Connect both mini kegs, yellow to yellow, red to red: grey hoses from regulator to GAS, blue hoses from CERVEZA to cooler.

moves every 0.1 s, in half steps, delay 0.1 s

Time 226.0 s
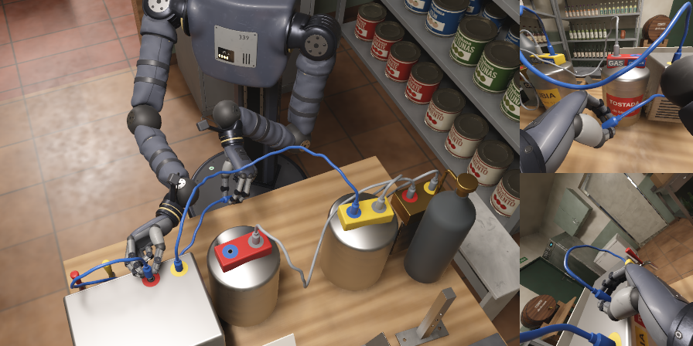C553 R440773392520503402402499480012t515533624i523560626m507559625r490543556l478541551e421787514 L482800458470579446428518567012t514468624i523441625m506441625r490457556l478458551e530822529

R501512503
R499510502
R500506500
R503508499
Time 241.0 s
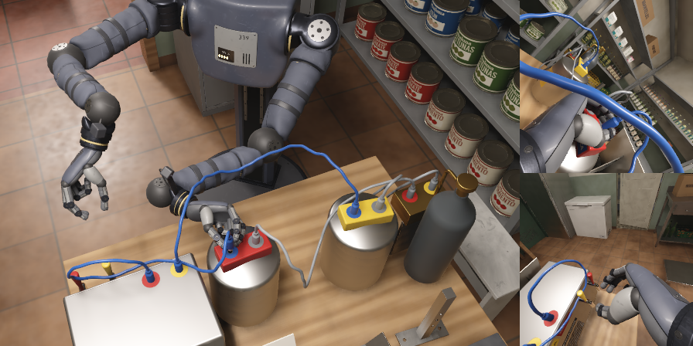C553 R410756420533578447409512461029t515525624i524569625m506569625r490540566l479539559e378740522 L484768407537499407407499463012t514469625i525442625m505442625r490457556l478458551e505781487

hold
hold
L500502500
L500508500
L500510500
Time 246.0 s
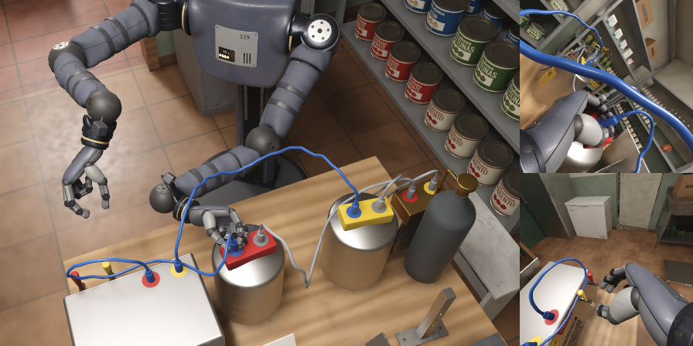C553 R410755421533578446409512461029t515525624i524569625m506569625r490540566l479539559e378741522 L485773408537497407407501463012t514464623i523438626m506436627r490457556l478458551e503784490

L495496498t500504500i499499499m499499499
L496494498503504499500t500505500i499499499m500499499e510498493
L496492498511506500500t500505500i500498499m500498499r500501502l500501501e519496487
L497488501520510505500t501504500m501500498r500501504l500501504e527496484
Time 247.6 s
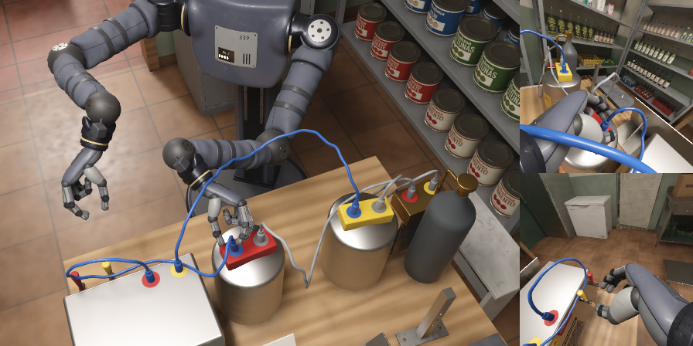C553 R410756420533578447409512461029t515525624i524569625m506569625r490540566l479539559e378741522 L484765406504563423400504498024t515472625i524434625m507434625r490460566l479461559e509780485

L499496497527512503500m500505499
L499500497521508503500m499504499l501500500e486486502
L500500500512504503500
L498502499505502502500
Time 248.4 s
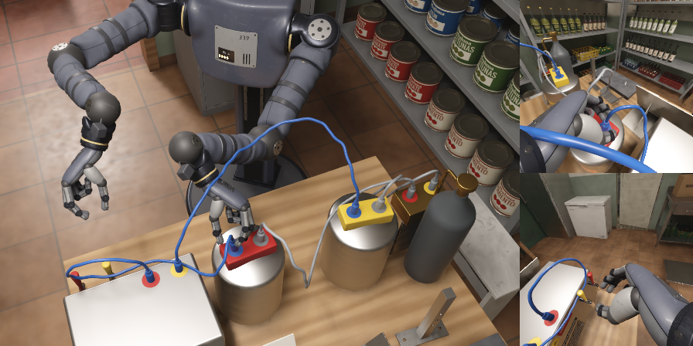C553 R410756420533578447409512461029t515525624i524569625m506569625r490540566l479539559e378741522 L484765406495579439400500509023t515472625i524434625m506434625r490460566l479461560e504776485

L501504503
L508506506e499514508
L513508506498498499500e498518510
L511506505
L507502503
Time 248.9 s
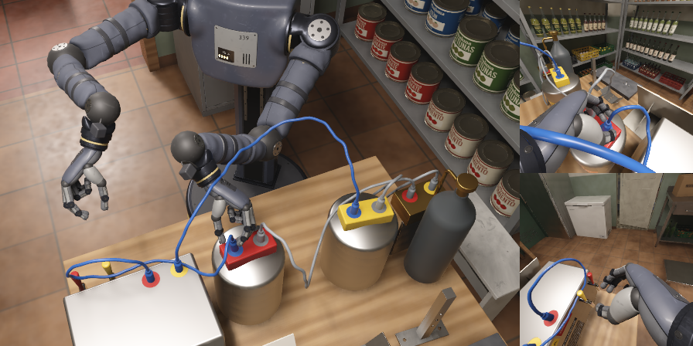C553 R410756420533578447409512461029t515525624i524569625m506569625r490540566l479539559e378741522 L486765407495579439400500508022t515472625i524434625m506437624r490460566l479461560e504778486

Lm500499501
L502498501499500502500m500497501
Lm500497501
hold
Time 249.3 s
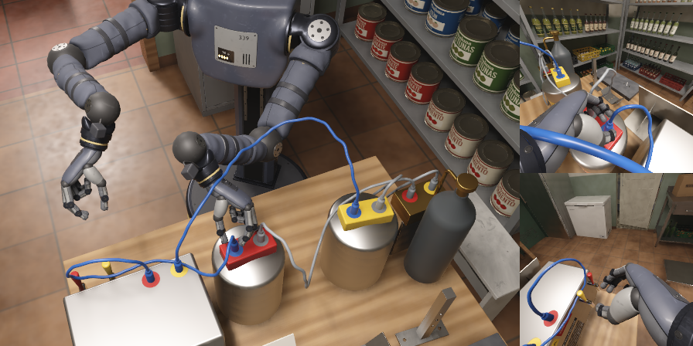C553 R409756420533578447409512461029t515525624i524569625m506569625r490540566l479539559e378741522 L486766407495578438400500508022t515472625i524434625m506437625r490460566l479461560e504779486

Lt500494499i500504500m500505500
L498498499m500505500
Lt500494500i500504500m500505500
L497498501i500504500m500501500
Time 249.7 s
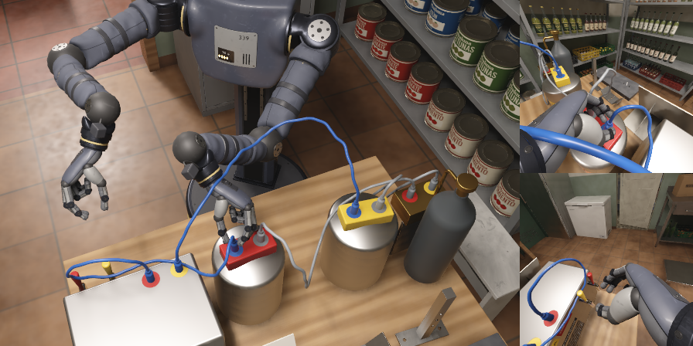C553 R410756420533578447409512461029t515525624i524569625m506569625r490540566l479539559e378741522 L486766407495578438400500508015t515467624i524437625m506438626r490460566l479461560e504779486

L497498501t500497500i500504500
Lt500495500i500504500m500500499
Li500505500
Lt500496500i500501500
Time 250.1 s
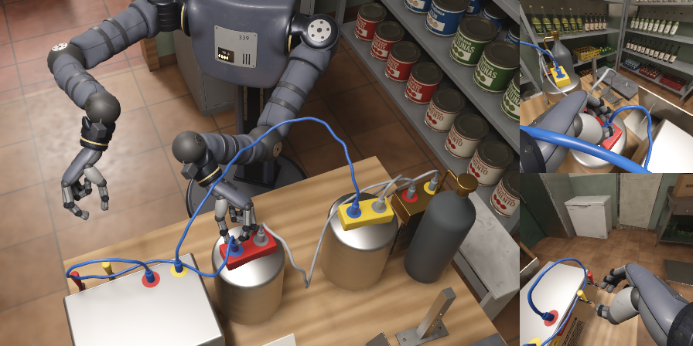C553 R410756420533578447409512461029t515525624i524569625m506569625r490540566l479539559e378741522 L486765407495578438400500508009t515463625i524441625m506438626r490460566l479461560e504778486

Lt501490496i499505498m500507498r500500499l500500499
Lt503472487i497514494m499515494r500500497l500500498
Lt505465481i496519492m499520491l501500497
Lr500500497
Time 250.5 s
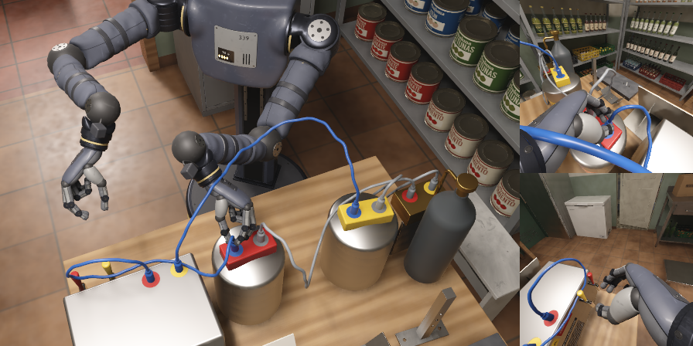C553 R410756420533578447409512461029t515525624i524569625m506569625r490540566l479539559e378741522 L486765407495578438400500508005t515461624i524443625m506438625r490460564l479461558e504778486

L500500500t506462478i496520491m499521489r500500497l501499497
Lt505466481i497518492m498520490r500500497
Lt507463478i497520491m499522489r500500497l500500498
Lt508459474i496522489m501524487r500500497l500500498
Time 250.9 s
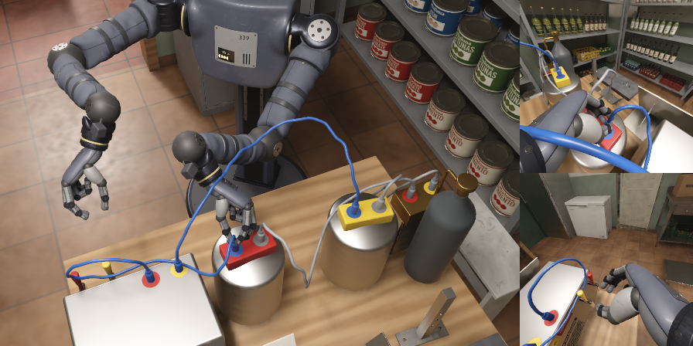C553 R410756420533578447409512461029t515525624i524569625m506569625r490540566l479539559e378741522 L486765407495578438400500508003t514459623i525444625m507438626r490460561l479460555e504778486

Lt508458472i493522489m494525486l500500498
Lt508458472r500499497l500499498
Lt511457470i495525487m496528484l500499498
L497506501
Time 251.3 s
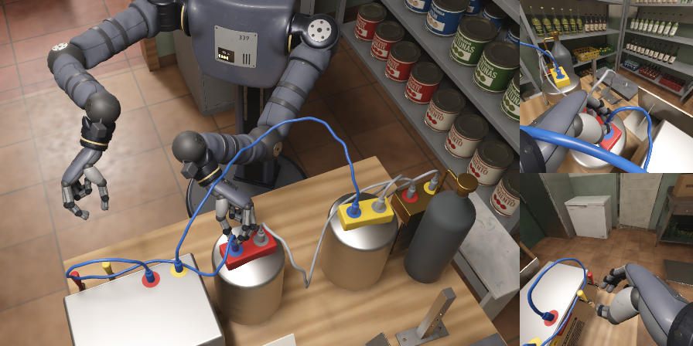C553 R410756420533578447409512461029t515525624i524569625m506569625r490540566l479539559e378741522 L486765407495578438400500508002t511458622i523444625m508438626r490459558l479460552e504778486

L498514499
L496522498r500499499l500499499e512508499
L497530497e514510498
L498538495e513512499
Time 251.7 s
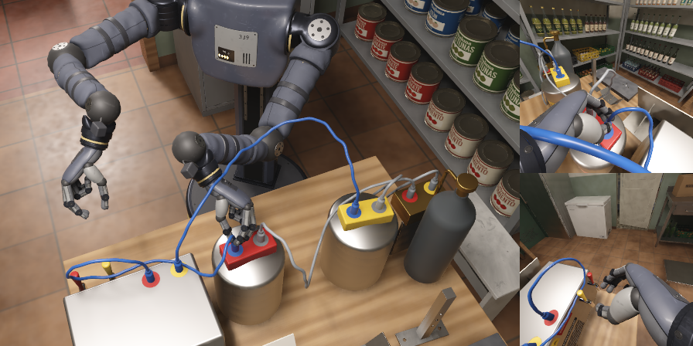C553 R410755421533578446409512461029t515525624i524569625m506569625r490540566l479539559e378741522 L486765407496577437400501508001t513457622i525445625m508438626r490458556l478459551e505778486

L496544494t510457471i493523488r499498499e513516501
L497544492e513516501
L498544490
hold
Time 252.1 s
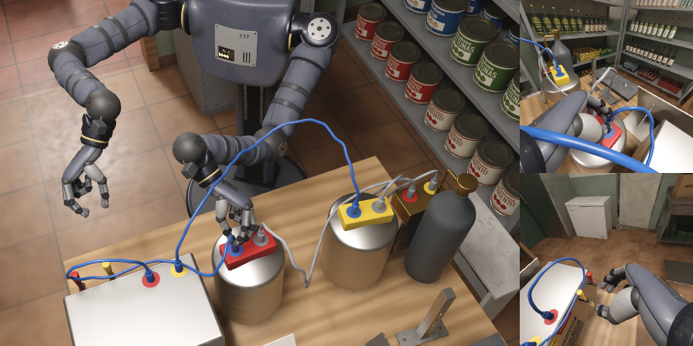C553 R410755421533578446409512461029t515525624i524569625m506569625r490540566l479539559e378741522 L486767408496576435400501508001t513457623i526445625m508437626r490457555l478458551e508780485

hold
L498522495t509458472i493522489m496528485e487506509
L501504498t506471484i495514494m497519490r500502502l500501501e476502514
L501500498t503498498i498499499m498505496r500501504l501501503e480500511
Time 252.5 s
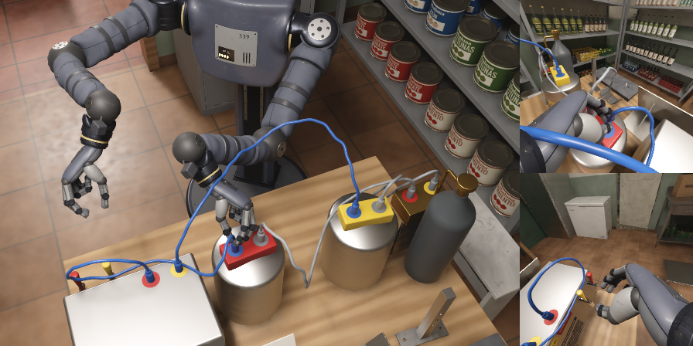C553 R410755421533578446409512461029t515525624i524569625m506569625r490540566l479539559e378741522 L486767408496577437400501508001t513457622i525445625m508437627r490457556l478458551e507779485

Lt503516502i499488501m499495499r500502509l501502507
Lt503518502i500487500m499494499r500501505l501501505
L500500504t502518502i500487501m499493500
L498490519497506503500t500507500i500495500m499496500r500500502l500500502
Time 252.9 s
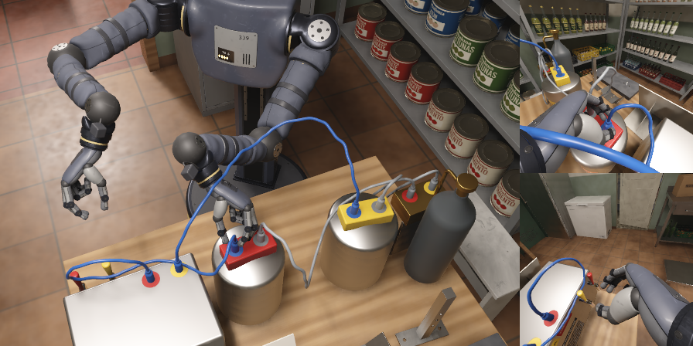C553 R410756420533578446409512461029t515525624i524569625m506569625r490540566l479539559e378741522 L486767408495578438400500508024t515472624i524433625m507433625r490459563l479460557e504779487

L497482536494514504500t500501500i499500500m500499500e499532522
L504488550490524507500t500498500m500501500r500500502e509552528
L508496561486530507500r500500502l500500501e533566528
L514508567483532508500e554572526
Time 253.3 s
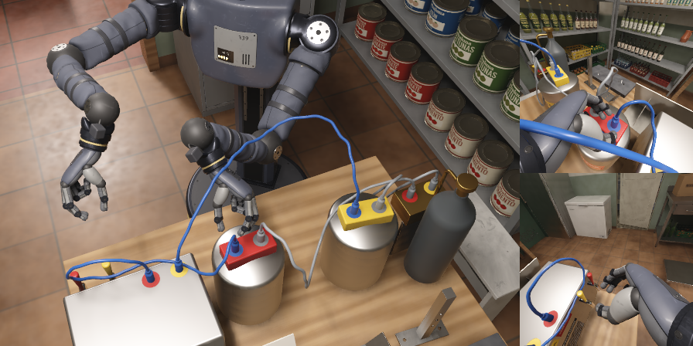C553 R409756420533578447409512461029t515525624i524569625m506569625r490540566l479539559e378740522 L485765415484575435402498521029t515475624i523431625m506431625r490459565l478461559e505786490

L514522567485532509500r500501501e569570527
L511540568489532510500e580570532
L507556573490530508500e567576556
L501568575493524506500
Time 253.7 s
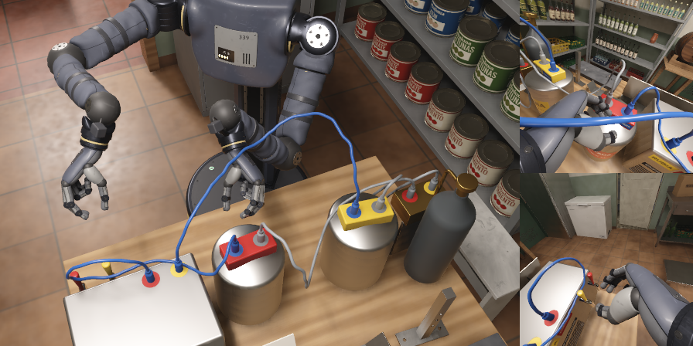C553 R410756420533578447409512461029t515525624i524569625m506569625r490540566l479539559e378740522 L488770430464566434410495544028t515475624i523431625m506431625r490460566l478461559e519801496

L498574574498516505500
L493578569503506503500
L489582563505498502500
L485584559508494501500e517534569
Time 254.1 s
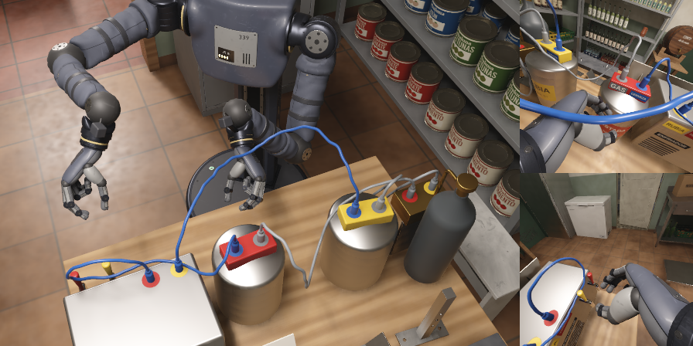C553 R410756420533578447409512461029t515525624i524569625m506569625r490540566l479539559e378740522 L487786446456564437415493552028t515475624i523431625m506431625r490460566l478461559e529816513

L485582559511494500500e515528564
L487568553e516522558
L490552546504500500500e516516547
L495532531
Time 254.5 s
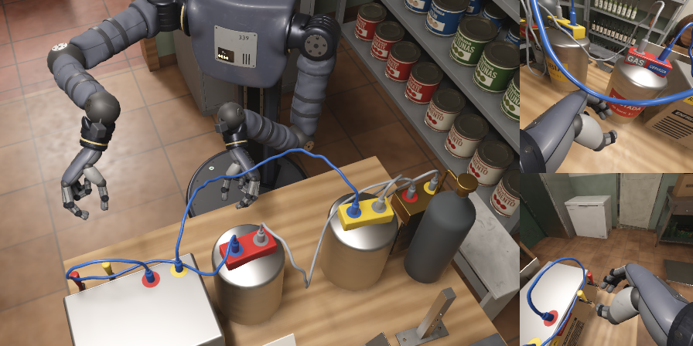C553 R410756420533578447409512461029t515525624i524569625m506569625r490540566l479539559e378741522 L484803458458567439413490549028t515475624i523431625m506431625r490460566l478461559e533823528

L498516514502502501500
L500506504
hold
hold
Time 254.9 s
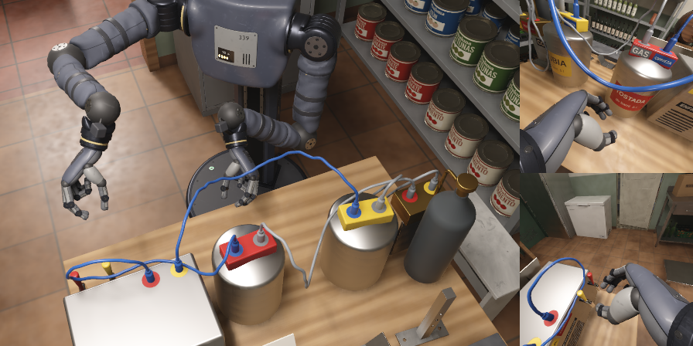C553 R410756420533578447409512461029t515525624i524569625m506569625r490540566l479539559e378741522 L483806462457567440414489549028t515475624i523431625m506431625r490460566l478461559e535824532

hold
hold
hold
hold
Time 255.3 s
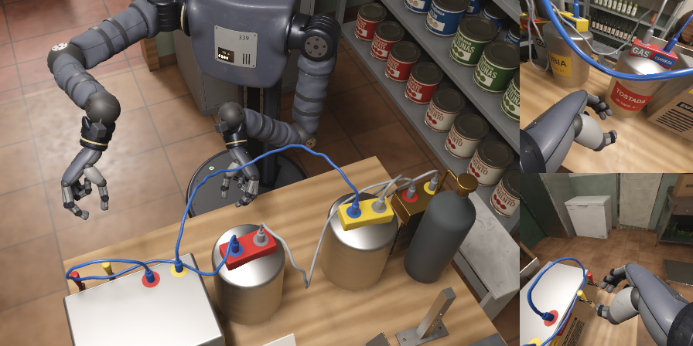C553 R410756420533578447409512461029t515525624i524569625m506569625r490540566l479539559e378741522 L483806462457567440414489549028t515475624i523431625m506431625r490460566l478461559e535824532

hold
hold
hold
hold
